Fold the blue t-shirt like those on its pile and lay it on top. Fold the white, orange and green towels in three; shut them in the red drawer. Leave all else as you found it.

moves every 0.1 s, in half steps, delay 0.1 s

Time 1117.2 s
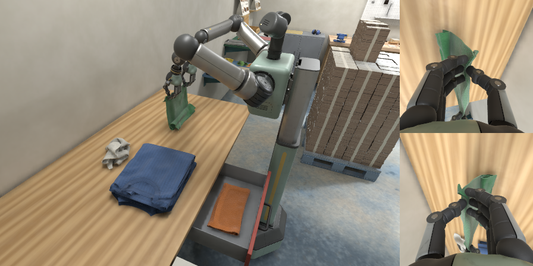C533 R484639609475596511589528464003t500492643i523506645m500512646r477506645e561553643 L463639562475596511411472537003t500508643i523494644m500488647r477493645e493553483

R541438484t500509496i500498499m500491497e538450487 L541438481e536450480
R542436482502500501500e543452488 L543438481e538454482
R545436482500500503500e547452483 L546436481500498500500e542454480
R546440481e544458487 L545438479e545454479
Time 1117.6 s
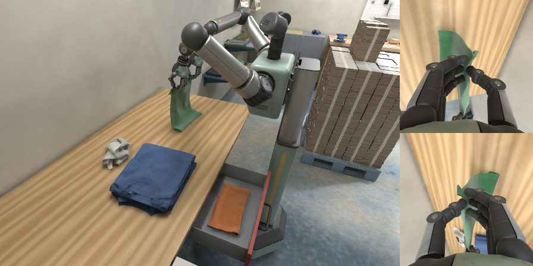C533 R493626605473596512589529464003t500492643i523505644m500512647r477505644e571542641 L472625558473596512412471537003t500508643i523494644m500488647r477493645e500543477

R546440481 L545440479500500503500e542462477
R546442481502500501500e540468488 L546442481
R546440481e552460480 L546440481
R547440479e551464482 L547442479e539472477
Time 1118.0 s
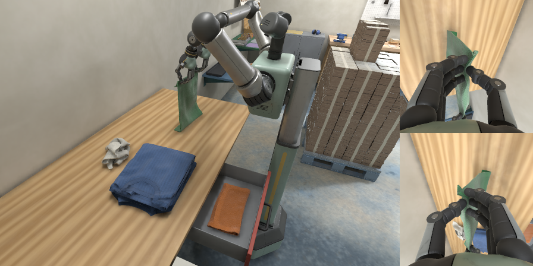C533 R502614601472595512588530464003t500492643i523505644m500512647r477505644e581533638 L481614554472595512412469536003t500508643i523494644m500488647r477493645e510534472

R547442479498500499500e541476487 L547442479e550466479
R547442479e537480489 L546440481498500499500e549470480
R548442482498500496500e536482487 L546442481498500496500e541478484
R548442482e535482485 L547444479498500496500
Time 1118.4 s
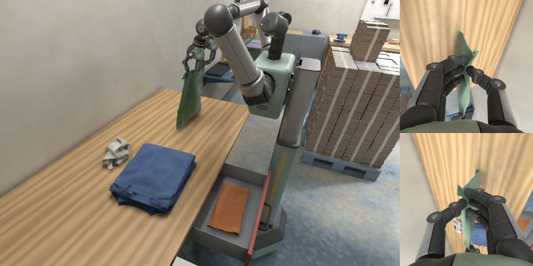C533 R513599596472595512588530464003t500492643i523505644m500512647r477505644e592526635 L493599549472595512412470536003t500508643i523494644m500488647r477493645e520527466

R547446479498502496500 L547446479498500496500
R553450476498502496500 L552448477
R558456475498500496500 L558454475498500496500
R565464473499500494500 L564464472497498495500
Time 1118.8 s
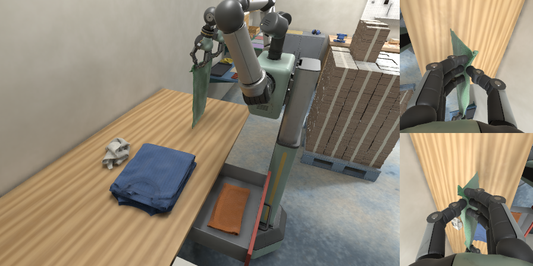C533 R524588592475596510589527463002t500492643i523505644m500512647r477505644e601523632 L503587545475596511411472537003t500508643i523494644m500488647r477493645e528524462

R568474472498500493500 L567474471497498495500
R569482471496500492500e535494495 L569482471496500492500e529494480
R562488473498500493500 L562488473496500492500
R537494486 L537494483
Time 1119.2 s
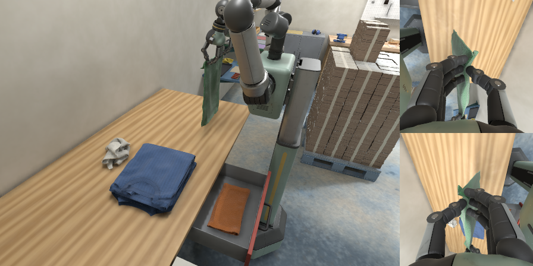C533 R538582586479597509590523463002t500492643i523505644m500512647r477505644e609521631 L518581538479597509410477537003t500508643i523494644m500488647r477493645e535522457

hold
R500500500
R499500502498500499500
L503498500
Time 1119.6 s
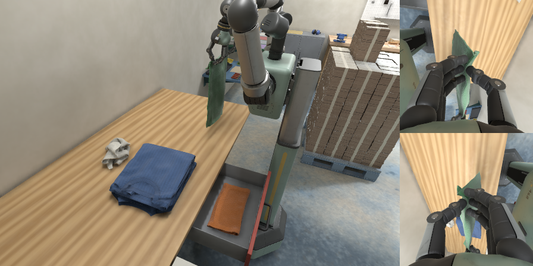C533 R543581584480598509590521463002t500492643i523505644m500512647r477505644e611521631 L522581536481598508409479537003t500508643i523494644m500488647r477493645e536522456

hold
hold
L504498498
L503498500
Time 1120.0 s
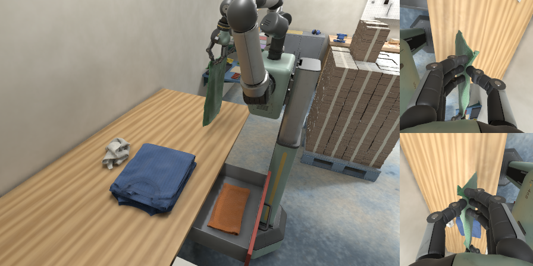C533 R543581584481598508590521463002t500492643i523505644m500512647r477505644e611521631 L522581536481598508409479537003t500508643i523494644m500488647r477493645e536522456

hold
hold
hold
R504498498
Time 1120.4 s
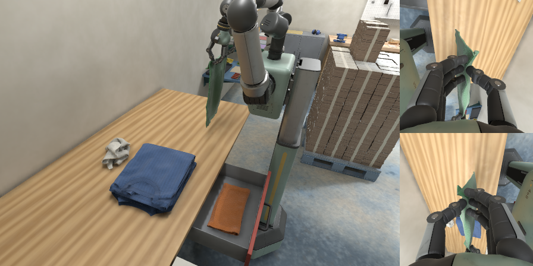C533 R543581584481598508590521463002t500492643i523505644m500512647r477505644e611521631 L522581537481598508409479537003t500508643i523494644m500488647r477493645e536522456

hold
hold
hold
hold
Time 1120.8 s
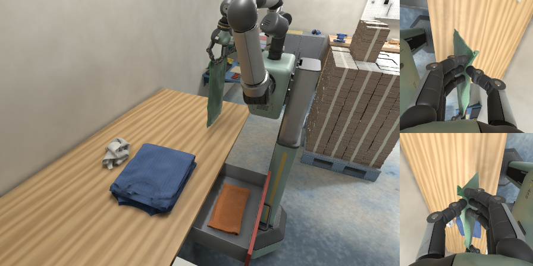C533 R543581584481598508590521463002t500492643i523505644m500512647r477505644e611521631 L523581537481598508409479537003t500508643i523494644m500488647r477493645e536522456

hold
hold
hold
hold
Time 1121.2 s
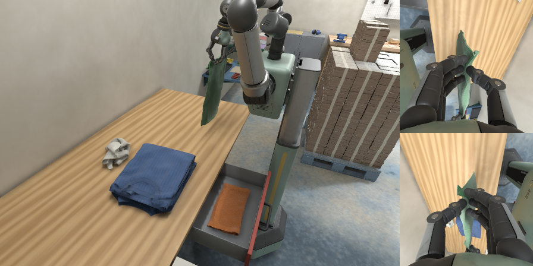C533 R543581584481598508590521463002t500492643i523505644m500512647r477505644e611521631 L523581537481598508409479537003t500508643i523494644m500488647r477493645e536522456

hold
hold
hold
hold
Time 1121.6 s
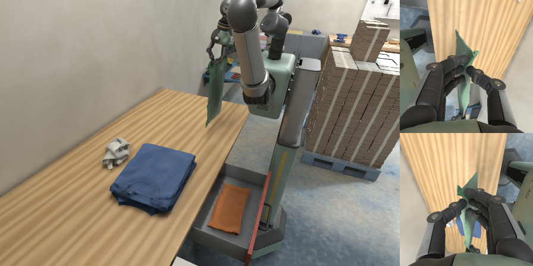C533 R543581584481598508590521463002t500492643i523505644m500512647r477505644e611521631 L523581537481598508409479537003t500508643i523494644m500488647r477493645e536522456

hold
hold
hold
hold
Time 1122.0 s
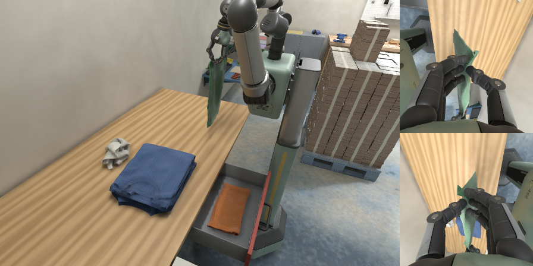C533 R543581584481598508590521463002t500492643i523505644m500512647r477505644e611521631 L523581537481598508409479537003t500508643i523494644m500488647r477493645e536522456

hold
hold
hold
hold
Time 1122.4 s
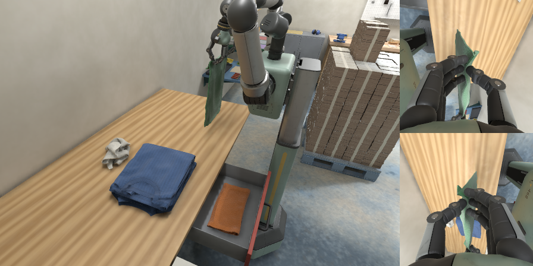C533 R543581584481598508590521463002t500492643i523505644m500512647r477505644e611521631 L523581537481598508409479537003t500508643i523494644m500488647r477493645e536522456

hold
hold
hold
hold
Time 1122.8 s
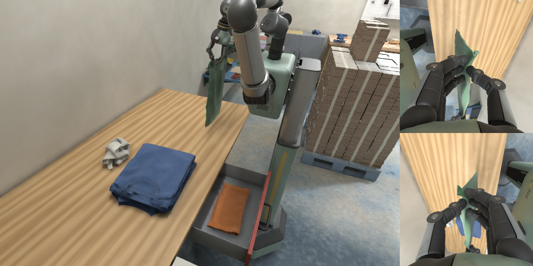C533 R543581584481598508590521463002t500492643i523505644m500512647r477505644e611521631 L523581537481598508409479537003t500508643i523494644m500488647r477493645e536522456

hold
hold
hold
hold
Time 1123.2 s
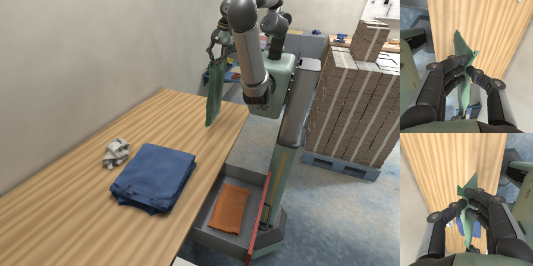C533 R543581584481598508590521463002t500492643i523505644m500512647r477505644e611521631 L523581537481598508409479537003t500508643i523494644m500488647r477493645e536522456

hold
hold
hold
hold
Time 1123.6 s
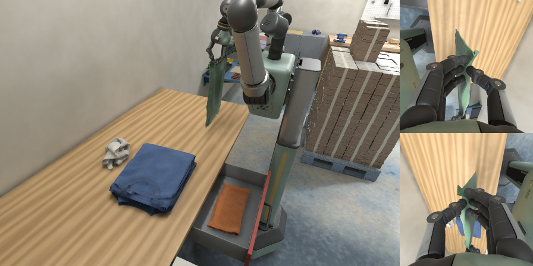C533 R543581584481598508590521463002t500492643i523505644m500512647r477505644e611521631 L523581537481598508409479537003t500508643i523494644m500488647r477493645e536522456

hold
hold
hold
hold
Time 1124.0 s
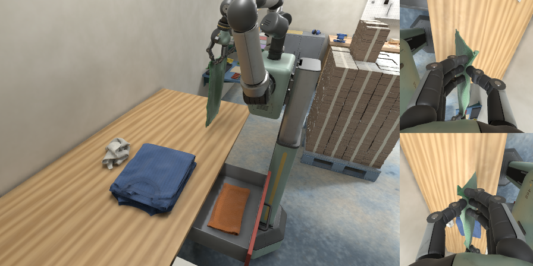C533 R543581584481598508590521463002t500492643i523505644m500512647r477505644e611521631 L523581537481598508409479537003t500508643i523494644m500488647r477493645e536522456

hold
hold
hold
hold
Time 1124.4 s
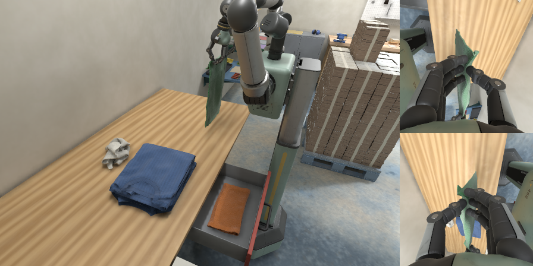C533 R543581584481598508590521463002t500492643i523505644m500512647r477505644e611521631 L523581537481598508409479537003t500508643i523494644m500488647r477493645e536522456

hold
hold
R496536502 L496536502
R485574506 L488574506
R468584515 L469584513
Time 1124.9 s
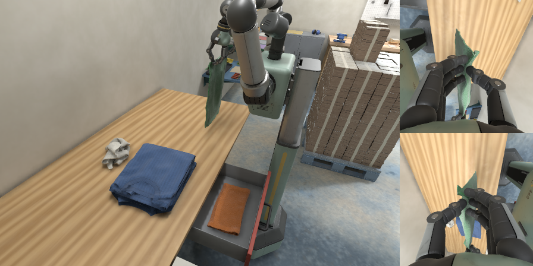C533 R543584584481598508590521463002t500492643i523505644m500512647r477505644e609522633 L522584537481598508410479537003t500508643i523494644m500488647r477493645e534523456

R457574519e455518521 L455574518e452518515
R453570521502500501500 L451570520502500501500e459516519
R453568521502500504500 L453568521502500504500
R448564523 L450564521502500504500
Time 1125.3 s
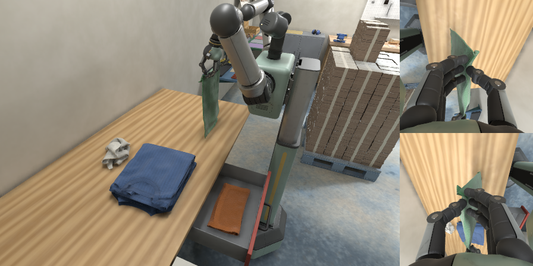C533 R533602588481598508590521463002t500492643i523505644m500512647r477505644e599526638 L513601541481598508409479537003t500508643i523494644m500488647r477493645e523527459

R446564526502500504500 L446564523502502504500
R444564525503500505500 L443564523503500505500
R443564523 L443564523
R444560525501498506500e453526504 L446560523502500504500e464524532
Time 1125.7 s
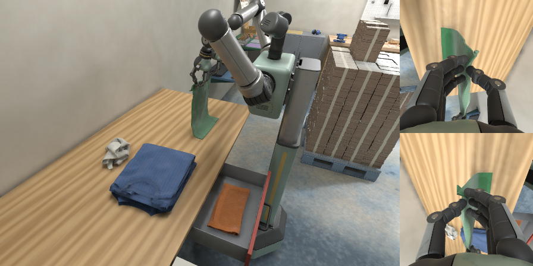C533 R521617593479597510590524463002t500492643i523505644m500512647r477505644e587532640 L500616546478597509410476537003t500508643i523494644m500488647r477493645e513532466

R444562525e455526502 L446560523e467524535
R444562525502500504500 L444560525502500504500e464530535
R443562526502500504500 L443564526503500505500e461534536
R440562527 L440564527e463536537
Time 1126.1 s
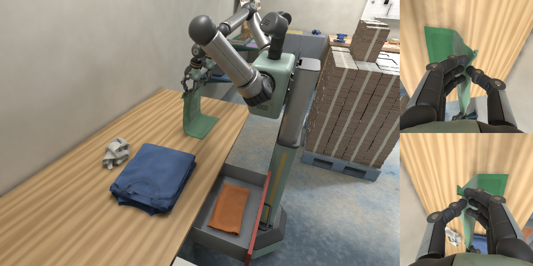C533 R508631599476597510589526463002t500492643i523505644m500512647r477505644e576538641 L488630552476597510410474536003t500508643i523494644m500488647r477493645e505538474

R440560527500500503500r500498500 L440562527e466538537
R442560525 L442558525e468540536
R442560525 L442558525e469540539
R442560525 L442558525e470542540
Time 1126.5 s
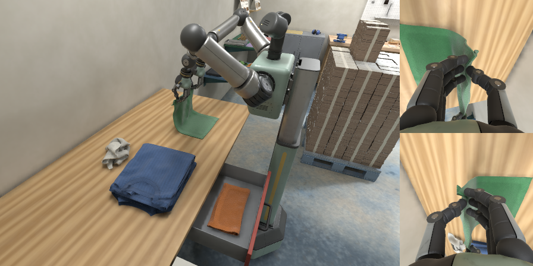C533 R494645605475596511589527464003t500492643i523505644m500512647r477505645e566546640 L474644558475596511411473536003t500508643i523494644m500488647r477493645e497546482

R442560525 L443560526e473544540
R442560525498500499500 L442562525500500497500e473548543
R443562526497500495500 L442562525498502493500e469562542
R443562523496500492500e449566487 L443562526498502493500e470574540
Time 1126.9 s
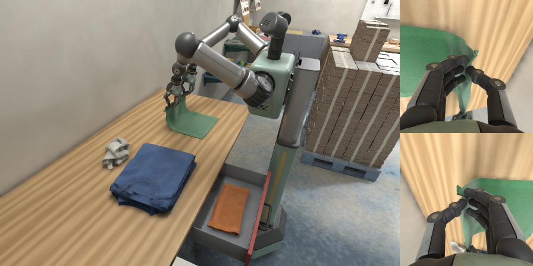C533 R480659610476597510589526463003t500492643i523505644m500512647r477505645e555556639 L460658563476597510410474536003t500508643i523494644m500488647r477493645e492556491

R443564523496500492500e450578486 L444564525498500493500
R446564523496500489500e449576474 L446564526496500489500e485572557
R453560521494500488500e449580467 L452560525494500488500e488576562
R472536513496500492500e468558477 L472536513496500492500e495552542
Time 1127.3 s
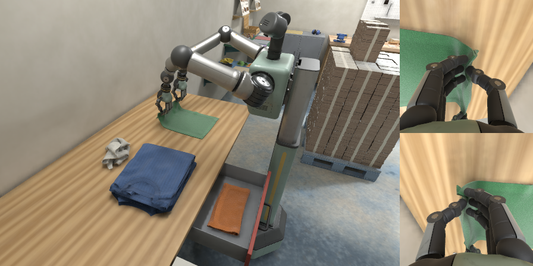C533 R468673616484598507591518463002t500492643i523505644m500512647r477505645e544571635 L447673569484598507409482538003t500508643i523494644m500488647r477493645e486571501

R493510505i500498500 L493510502
R504494498 L504494498m500510497
hold
hold
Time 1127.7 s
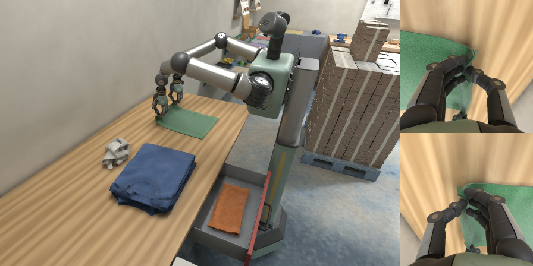C533 R464678618488599505592514463002t500492643i523505645m500512647r477505645e541577632 L443678571488599505409486538003t500508643i523494644m500488647r477493645e486577506

Rt500509496
R499502502 L499502502
R499500502r500498499 L497502500
R500500500m500490497 L498500499
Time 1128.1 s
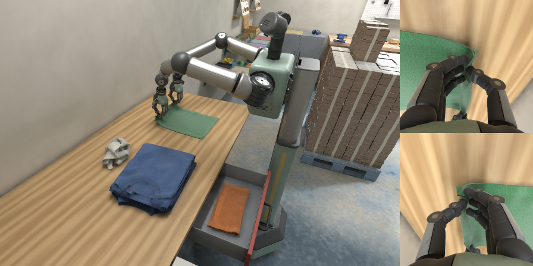C533 R463678618487599505592514463002t500492643i523504645m500512647r477505645e540578632 L443678571487599505409486538003t500508643i523494644m500488647r477493645e486577506

hold
hold
hold
R514486488504504511500 L512486489504502511500
